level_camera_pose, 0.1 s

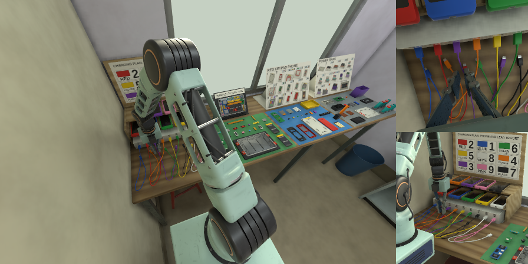R -236 662 473, -3 100 6, 90 0 44, 13. Base. Camera 708, 0 74 68, 100 0 0
R441666368497600506590500544013 B500500500

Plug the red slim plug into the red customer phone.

R441667369497600506587500549013
